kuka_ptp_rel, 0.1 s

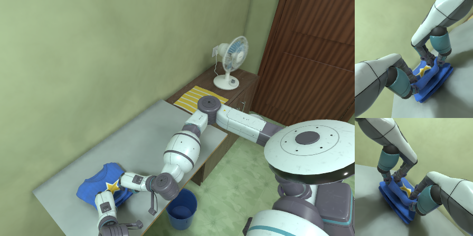R joints 127 8 -97 109 -158 90 -91, 735 239 75, 50 -1 -87, 85 22 48, 0, tips 22 43 154, 33 64 155, 5 62 155. L joints 87 81 -54 120 57 -28 22, 752 346 77, 49 -11 -87, -75 45 -48, 1, tips 21 -40 154, 29 -61 154, 4 -61 154. Torso joints 286. Camera 267 518 970, 40 -61 -69, -84 -54 0

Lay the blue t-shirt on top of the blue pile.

R: PTP_REL {A1 0.04, A2 0.31, A3 -0.04, A4 0.10, A5 -0.07, A6 -0.69, A7 -0.26}
L: PTP_REL {A1 -0.31, A2 0.02, A3 0.19, A4 0.30, A5 -1.36, A6 -0.30, A7 1.45}
L: GRIP(0.0)
